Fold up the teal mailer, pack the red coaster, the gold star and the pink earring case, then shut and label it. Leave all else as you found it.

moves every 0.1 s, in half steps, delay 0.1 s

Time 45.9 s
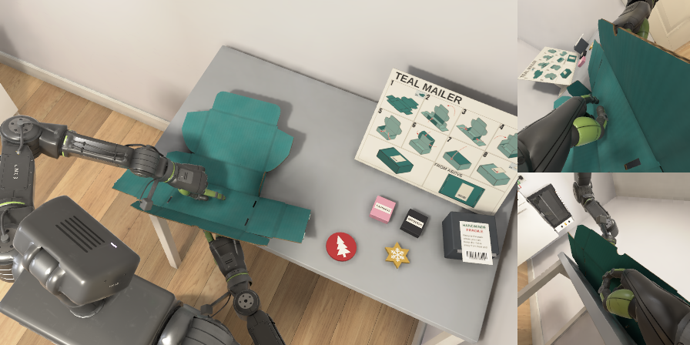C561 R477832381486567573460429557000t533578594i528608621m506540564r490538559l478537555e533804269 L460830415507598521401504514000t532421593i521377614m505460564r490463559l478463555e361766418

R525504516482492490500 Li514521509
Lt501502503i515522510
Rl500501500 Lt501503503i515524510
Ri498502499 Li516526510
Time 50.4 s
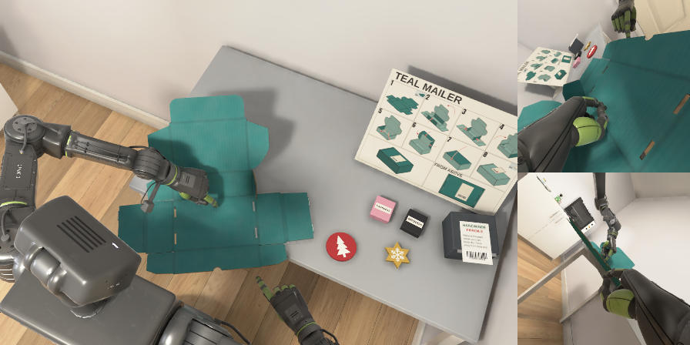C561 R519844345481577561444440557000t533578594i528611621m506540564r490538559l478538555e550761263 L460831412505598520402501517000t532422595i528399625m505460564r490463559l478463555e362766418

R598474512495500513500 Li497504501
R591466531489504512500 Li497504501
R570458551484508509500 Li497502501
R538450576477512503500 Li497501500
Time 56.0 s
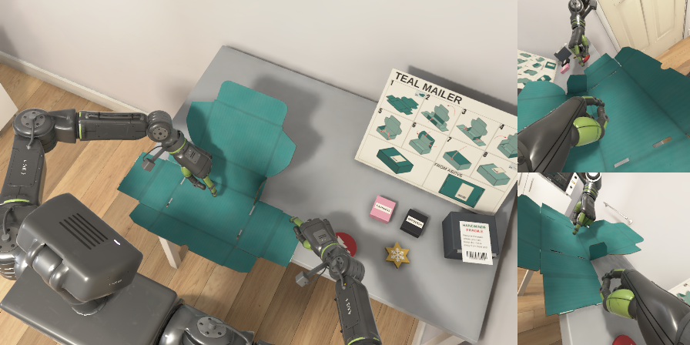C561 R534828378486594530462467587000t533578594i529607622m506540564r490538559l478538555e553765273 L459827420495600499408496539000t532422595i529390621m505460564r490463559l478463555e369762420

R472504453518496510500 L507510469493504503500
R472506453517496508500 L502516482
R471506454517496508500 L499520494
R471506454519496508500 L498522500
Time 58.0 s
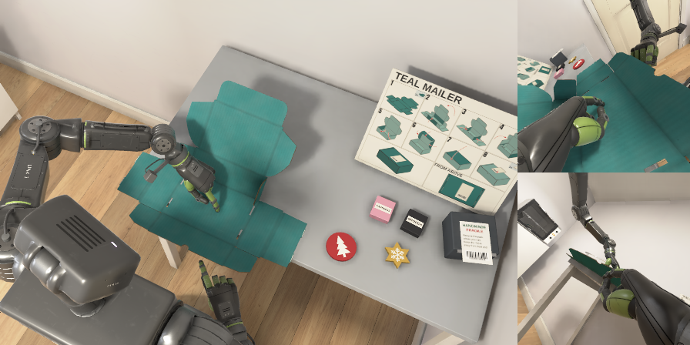C561 R470851360474556579481417552000t533578594i528609621m506540564r490538559l478538555e529804261 L461834414498600493409501542000t532422595i529389621m505460564r490463559l478463555e371768419

R504450519498504498500
R511448515500508498500 Li497504501
R512448521503510497500 Li497505502
R513452532503512497500i500504499
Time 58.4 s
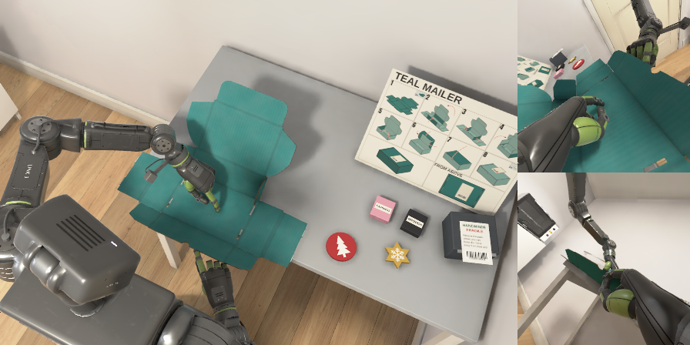C561 R468843366477557579481418553000t533578594i529607622m506540564r490538559l478538555e527806261 L462834414498600493409501542000t532422595i529388620m505460564r490463559l478463555e371768419

R514462530503510497500i500506498
R508480518i500507498 Li498506502
Ri499508498 Li499507503
Ri499509497 Li499508503
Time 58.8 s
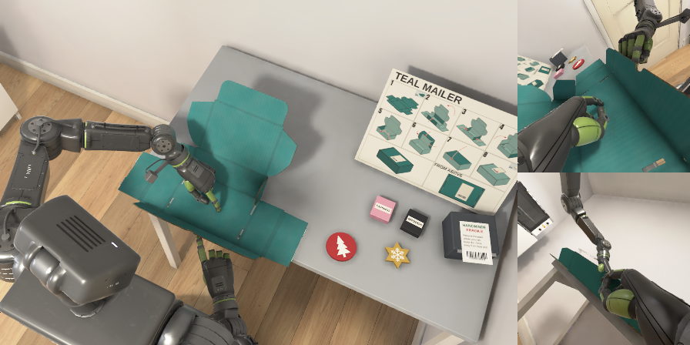C561 R471836371484556581482418554000t533578594i529602624m506540564r490538559l478538555e523807258 L462834414498600493409501542000t532422595i528388620m505460564r490463559l478463555e371768419

Ri499510497
R507492514500504500500i499512496 Li499509503
R517482533499510494500i499513496 Li500509503
R523480544496512489500i498513495e448532492
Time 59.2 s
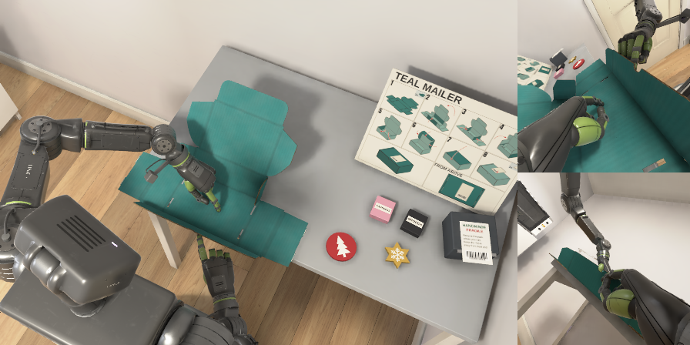C561 R471835372485556581482418554000t533578594i529603624m506540564r490538559l478538555e522808258 L462834414498600493409501541000t532422595i528388621m505460564r490463559l478463555e371768419

R524486538494508488500i498511495e454530496 Li500509503
R521492532494502488500i498509495e480518508
R520496529492500490500i498507496 Li499510503
R520498529485496486500
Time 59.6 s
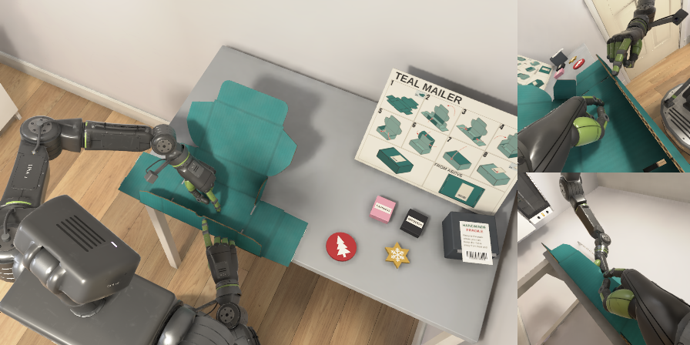C561 R476832379493560580477421557000t533578594i529615619m506540564r490538559l478538555e514813258 L462834414498600493409501541000t532422595i528388621m505460564r490463559l478463555e371768419

R523502526479492485500i498504498 Li500511504
R528506523475490484500
R523506518476488486500i499501500
R516506510484494490500i499499501
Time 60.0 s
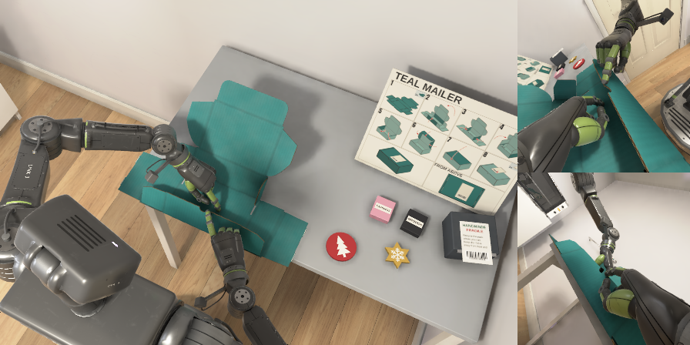C561 R480832384496570571466432565000t533578594i529619617m506540564r490538559l478538555e534804273 L462834414498600493409501541000t532422595i529389621m505460564r490463559l478463555e371768419

R507504504i499497502 Li499511503
Ri499496502
Ri500495502 Li498511503
Ri500494503
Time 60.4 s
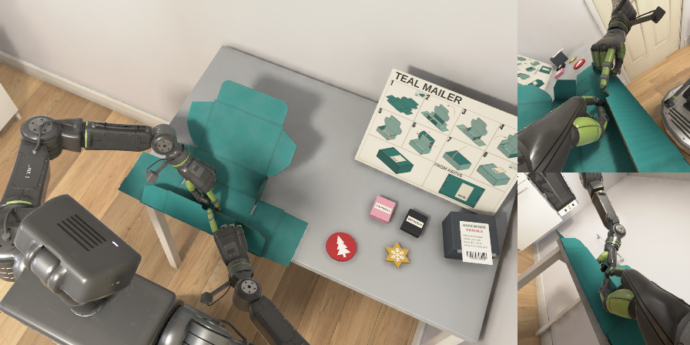C561 R481832385496574567461437567000t533578594i529619617m506540564r490538559l478538555e540799278 L462834414499600493409501541000t532422595i529389621m505460564r490463559l478463555e371768419

R504504501498500500500i500493504 Li498512504
Ri499492504
Ri499492504 Li499512504
Ri499491504
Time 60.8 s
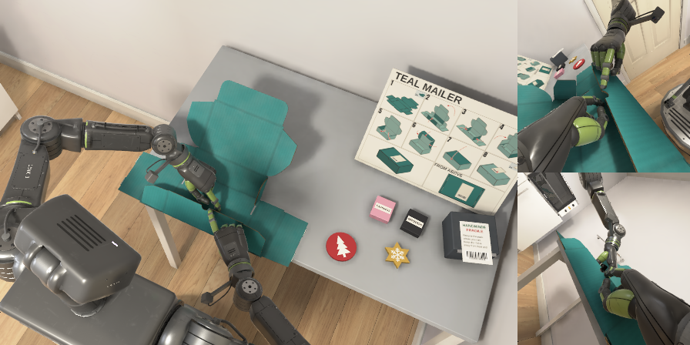C561 R482832385496574567461437567000t533578594i529617618m506540564r490538559l478538555e540799278 L462834414499600493409501541000t532422595i529389621m505460564r490463559l478463555e371768419

Ri499489504
Ri499488504
R502504500i499488504 Li499513504
Ri499489504
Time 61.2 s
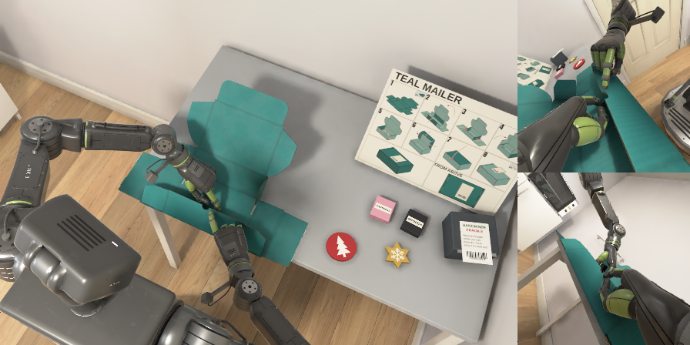C561 R481832385496574567461437567000t533578594i529611621m506540564r490538559l478538555e540799278 L462834414499600493409501541000t532422595i529389621m505460564r490463559l478463555e371768419

R505504505493498496500
R508506508487494493500
R511506507489494493500
Ri499494502
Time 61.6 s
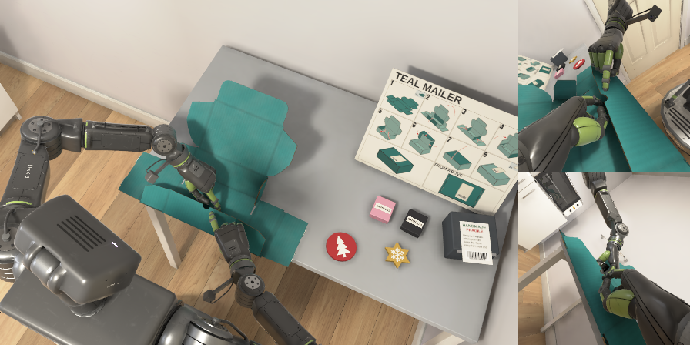C561 R482832386496577564457441568000t533578594i529607622m506540564r490538559l478538555e543796281 L462834414499600493409501541000t532422595i529390621m505460564r490463559l478463555e371768419

R505508503495502497500i498495501 Li498513504
hold
R503508503i498495501
hold
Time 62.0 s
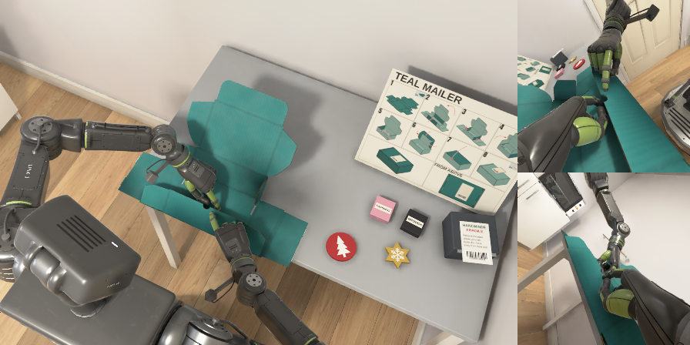C561 R482832386496578563456443569000t533578594i529608622m506540564r490538559l478538555e544794282 L462834413499600493409501541000t532422595i528390621m505460564r490463559l478463555e371768419

R497508495505506505500i498495502
R487508487515514514500e458548451 Li499514504
R481506477523518518500e430564429
R478504472526516520500i499496501
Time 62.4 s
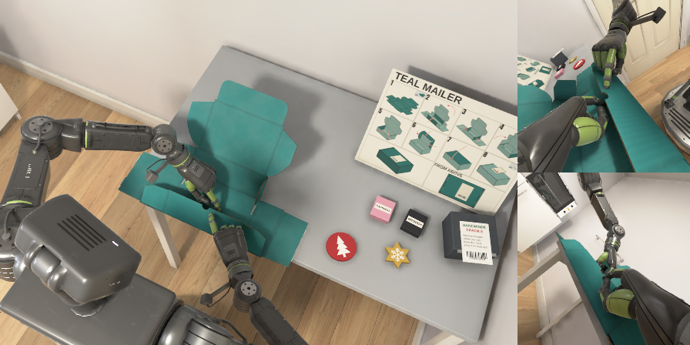C561 R480832384495572569464434566000t533578594i528607622m506540564r490538559l478538555e540799277 L462834414499600493409502541000t532422595i529390621m505460564r490463559l478463555e371768419

R482506471521512517500i499498501
R489514469511508513500e420532430
R491516469509504512500i500501500e459506456
R490514471509502514500e504486484
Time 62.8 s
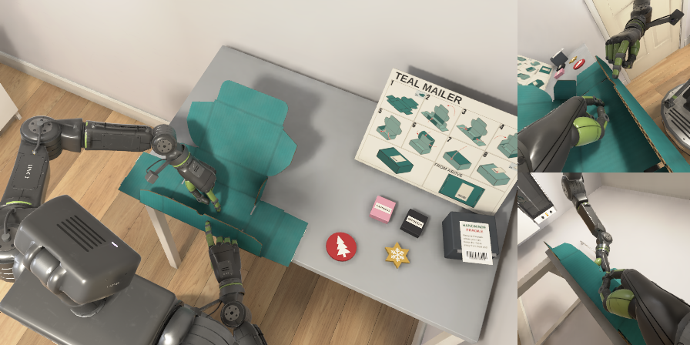C561 R477833378492561579477422558000t533578594i528606623m506540564r490538559l478538555e520811260 L462834413499600493409502541000t532422595i529390621m505460564r490463559l478463555e371768419

R501520459505496513500e547462501
R521532445502490511500e570442506
R543526446494488499500i501502499e571426502
R563512459487486487500i501503499
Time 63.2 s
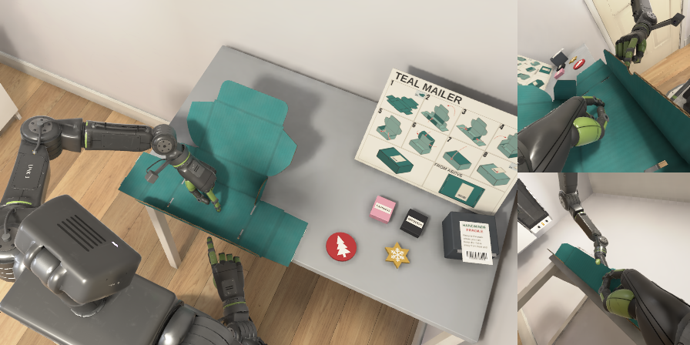C561 R479838367484557580481418554000t533578594i528607623m506540564r490538559l478538555e528803258 L462834414499600493409502541000t532422595i529390621m505460564r490463559l478463555e371768419

R571502469481486477500i501503499
R574500474480486473500
R574498474480486473500
R573498476479486475500
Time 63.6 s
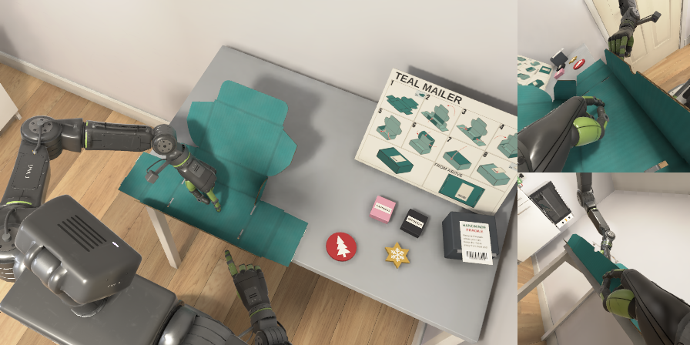C561 R494840360487570570461431562000t533578594i529610622m506540564r490538559l478538555e542782259 L462834414499600493409501541000t532422595i529390621m505460564r490463559l478463555e371768419

R551498483486490482500
R522498495
R502500500498500498500
R498500502
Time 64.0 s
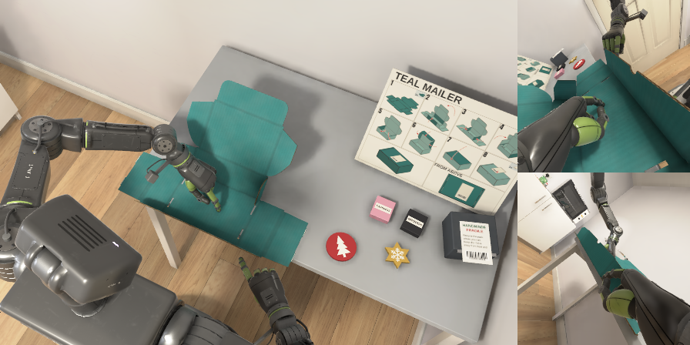C561 R504839356491577563451441565000t533578594i529610622m506540564r490538559l478538555e548768261 L462834414499600493409502541000t532422595i529390621m505460564r490463559l478463555e371768419

hold
hold
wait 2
R497498503
hold
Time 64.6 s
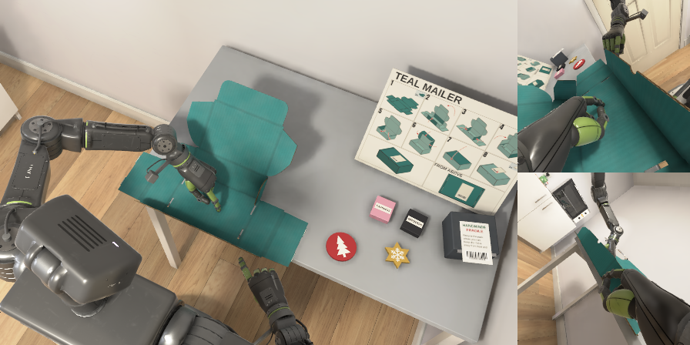C561 R503840356491577563451441565000t533578594i529610622m506540564r490538559l478538555e548768261 L462834414499600493409502541000t532422595i529390621m505460564r490463559l478463555e371768419

hold
R518494500496490489500
R536486502491482477500
R542482514491482475500
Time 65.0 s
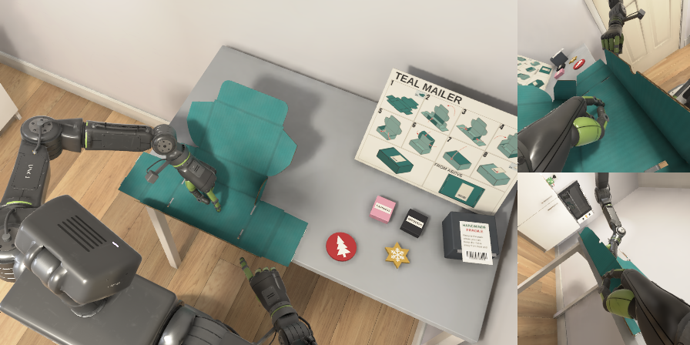C561 R506839356493579561445446563000t533578594i529610622m506540564r490538559l478538555e548766261 L462834414499600493409501541000t532422595i529390621m505460564r490463559l478463555e371768419

R540480523492482480500
R530482531493486486500
R519484535496488491500
R510486537497490495500
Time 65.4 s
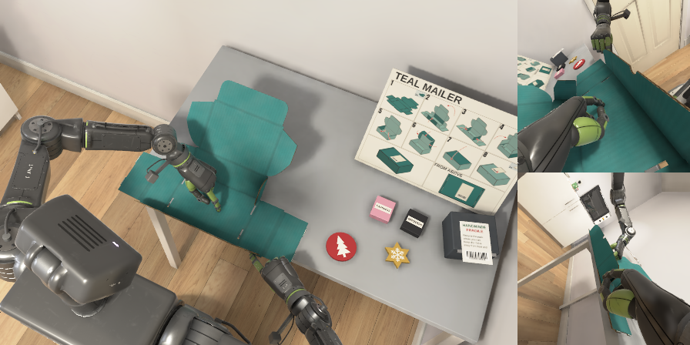C561 R514835361497583556431458558000t533578594i529610622m506540564r490538559l478538555e550761263 L462834414499600493409502541000t532422595i529390621m505460564r490463559l478463555e371768419

R508486537495490497500
R505486542495488495500
R497484551495484493500
R489482557494482492500i498501499
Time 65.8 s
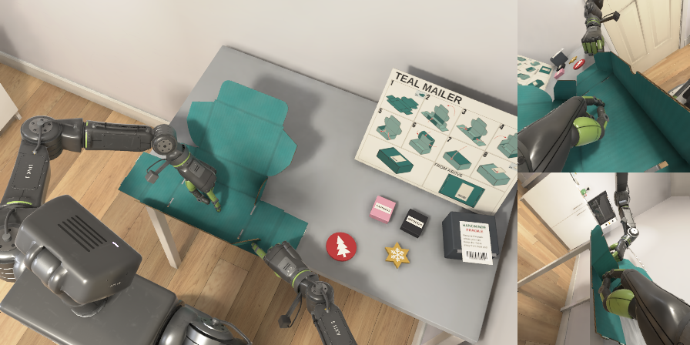C561 R515832370495584553424462552000t533578594i530609622m506540564r490538559l478538555e551765268 L462834414499600493409501541000t532422595i529390621m505460564r490463559l478463555e371768419

R476484560492478488500
R459484562493474486500
R443488553493470484500
R431494533493470484500
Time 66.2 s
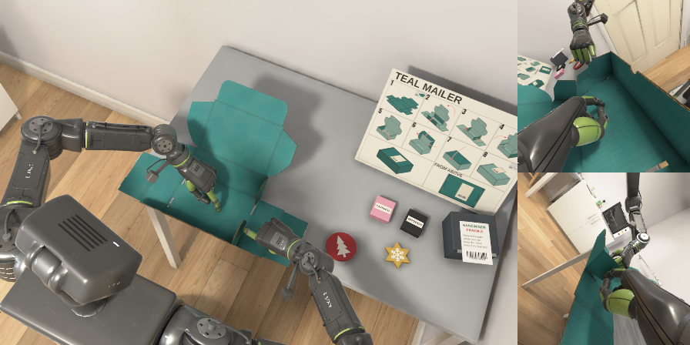C561 R509829383493587548412472539000t533578594i528609621m506540564r490538559l478538555e553771281 L463834414499600493409502541000t532422595i529390621m505460564r490463559l478463555e371768419

R428500510493470484500
R432506491496468483500 Li497513504
R452508485497476487500
R478502491i501501500
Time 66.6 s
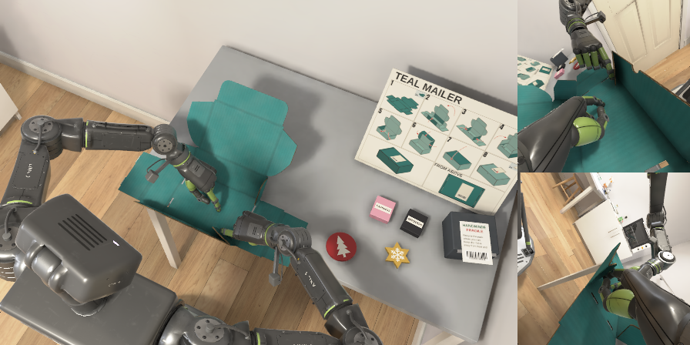C561 R494830384494590543403485518000t533578594i527609621m506540564r490538559l478538555e553775296 L462834414499600493409502541000t532422595i529390621m505460564r490463559l478463555e371768419

R495500497500498498500
Ri502502500
R514496503501506504500i503502499
R538490513501520513500 Li498513503
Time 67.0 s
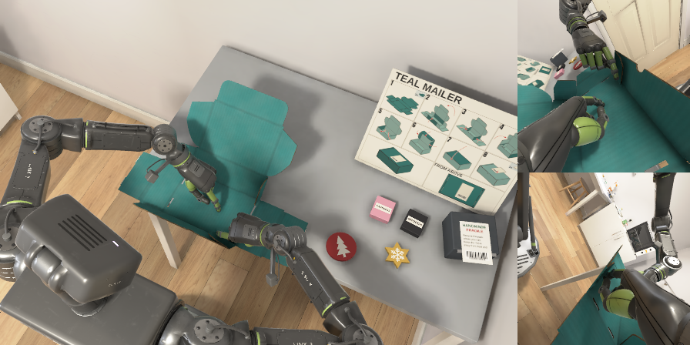C561 R493830384494590542402486516000t533578594i527610622m506540564r490538559l478538555e553775297 L462834414499600493409502541000t532422595i529390622m505460564r490463559l478463555e371768419

R561490510503530515500
R571496496505532515500
R574496480503530515500i500499501
R577494468498528510500i499499501
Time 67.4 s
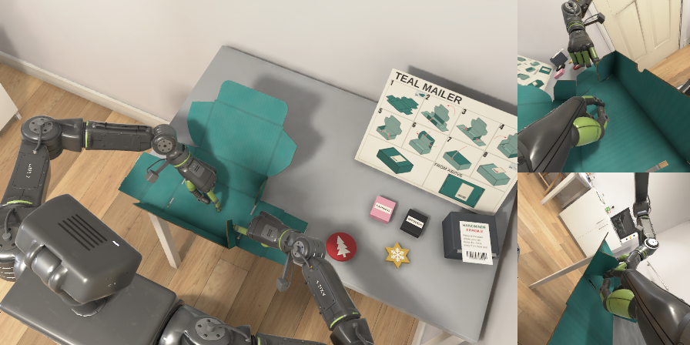C561 R507829384493589546410474536000t533578594i530611621m506540564r490538559l478538555e554773288 L463834414499600493409502541000t532422595i529390621m505460564r490463559l478463555e371768419

R573478476487520503500 Li497514504
R564454496474512498500
R546430513470508495500 Li498514504
R520408521475510494500
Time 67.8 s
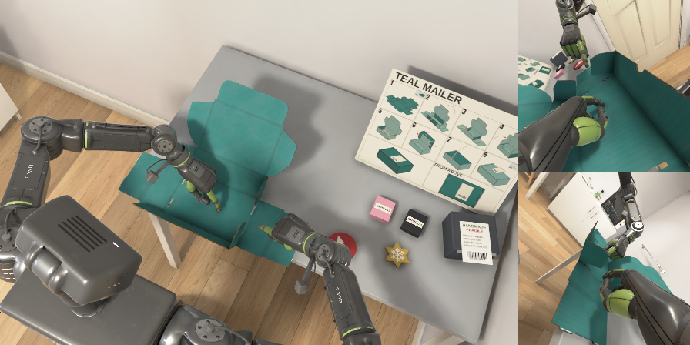C561 R522822380497594535417478551000t533578594i529610622m506540564r490538559l478538555e554767280 L463834413499600493409502541000t532422595i528391621m505460564r490463559l478463555e371768419

R504420519481510494500
R498460510
R498490502
hold
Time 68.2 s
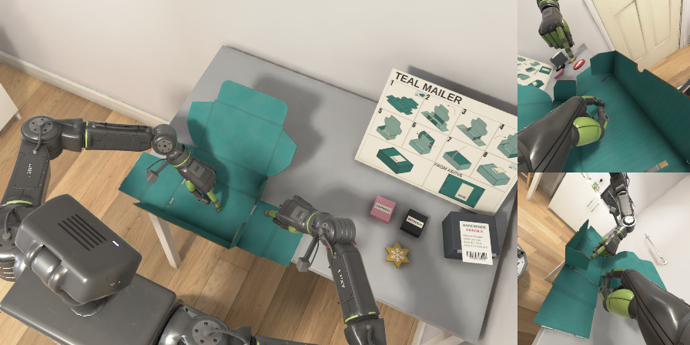C561 R524809382501597524419487557000t533578594i529610622m506540564r490538559l478538555e555764286 L462834414499600493409502541000t532422595i529390621m505460564r490463559l478463555e371768419

Li498514505
Le506504499
L490522498e505526495
Li498513504e503548488
Li498512504e504556484
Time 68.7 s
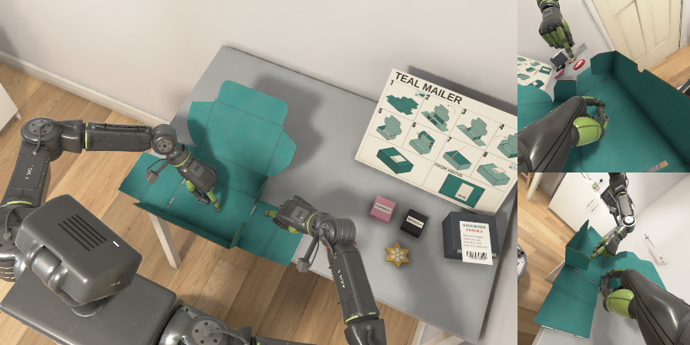C561 R524809382501597525419487557000t533578594i529610622m506540564r490538559l478538555e555764286 L462834414499600493409502541000t532422595i529391622m505460564r490463559l478463555e370771418

L492522498e506556483
Li499512503e508556481
Le511556478
Le514554476
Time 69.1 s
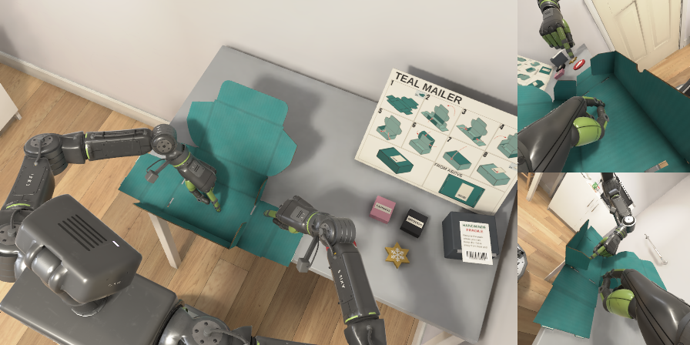C561 R524809382501597525419487557000t533578594i529610622m506540564r490538559l478538555e555764286 L462834413499600493409502541000t532422595i529391622m505460564r490463559l478463555e370783414

L492520498e516554473
Le519554471
Le524552468
L492520498e526552467
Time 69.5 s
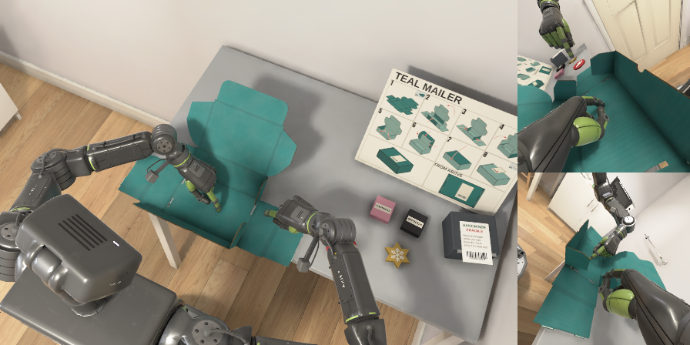C561 R524809382501597525419486557000t533578594i529610622m506540564r490538559l478538555e555764286 L462834413498600493409502541000t532422595i529391622m505460564r490463559l478463555e372795409

Le529550464
R478496517498498498500 L492502500e526530477
R443490542494498490500 L492474500
R419488557491496488500 L471460512507494506500i499510502
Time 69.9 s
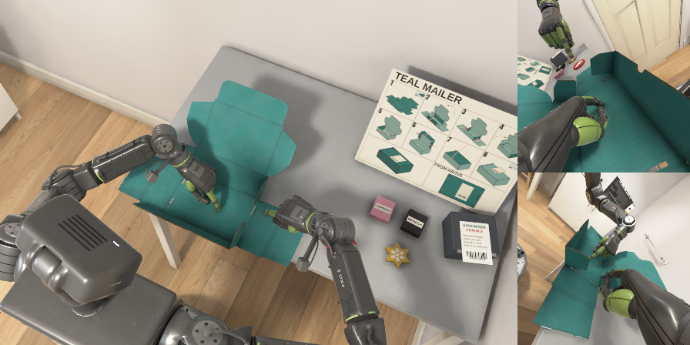C561 R522809383502597524419487557000t533578594i529610622m506540564r490538559l478538555e555764287 L462834413497600493409500542000t532422595i528392622m505460564r490463559l478463555e376804402

R412484560491496486500e491502609 L436464528511484498500i500498499
R415492556493498486500e487494604 L412476535513478497500i501491497
R417502551494498488500e477502601 L410478537512476494500i501490497
R425524542495498493500e472514588 L411482539508476494500i501493498
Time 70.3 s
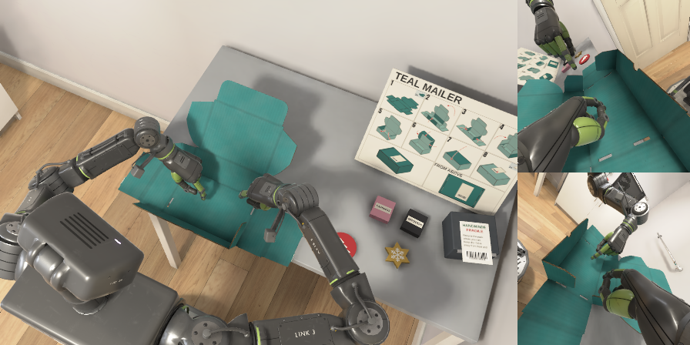C561 R505807397511598517417499555000t533578594i529610622m506540564r490538559l478538555e554765310 L450827419497600499405497532000t532422595i528398623m505460564r490463559l478463555e365802402

R432548536 L414484542503478495500i501496499
R438564529500500498500 L417492549495478497500
R443568524 L420500555484480498500
R460568515 L423508558475484500500
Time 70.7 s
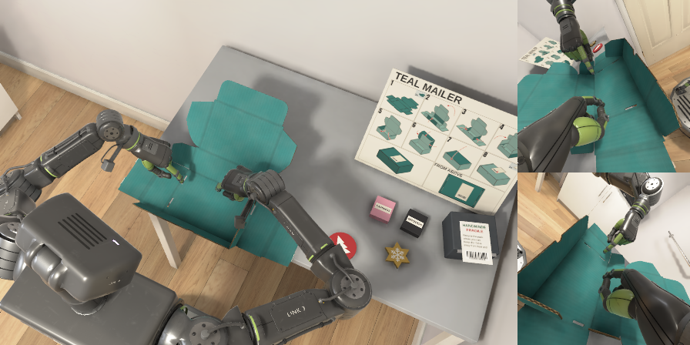C561 R490817405515598515416504555000t533578594i529610622m506540564r490538559l478538555e548770326 L431824429502600501401501515000t532422595i529390621m505460564r490463559l478463555e347799398

R482566506 L427510559471484500500
R496558499 L443512563469486501500
R501548496 L464514568469490503500
R501532496 L491516566472494504500
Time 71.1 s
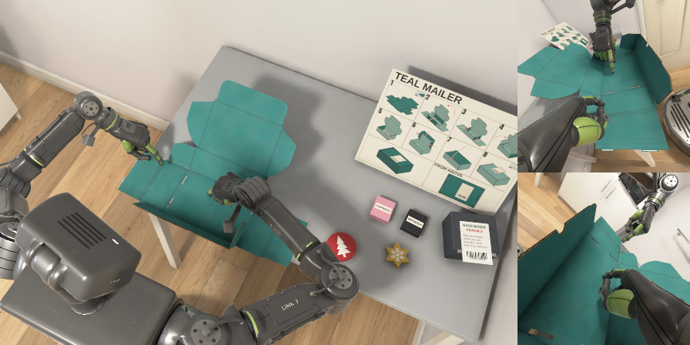C561 R484831408515598515416504555000t533578594i529610622m506540564r490538559l478538555e544777330 L416826442503598480400504502000t532422595i529390621m505460564r490463559l478463555e344796399

L515520561476496505500
L528522558480500506500
Ri502497501 L541522536487502505500
L556524505
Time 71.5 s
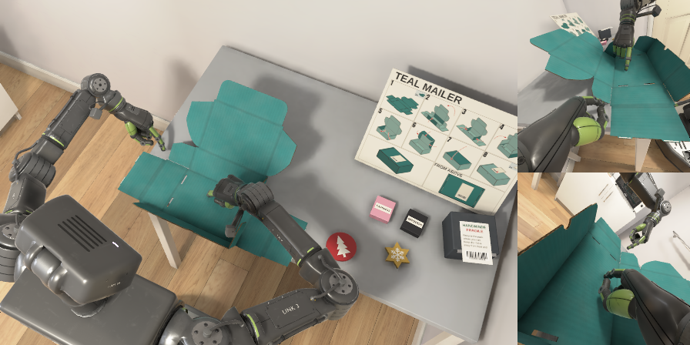C561 R484833408511598518416499554000t533578594i527612621m506540564r490538559l478538555e544779328 L417830454502592461400501498000t532422595i529390621m505460564r490463559l478463555e362791409

Ri502496501 L539512472500494500500
Ri502495502 L504486446501488496500
Ri502494502 L485470433501480494500
L494466427502476492500
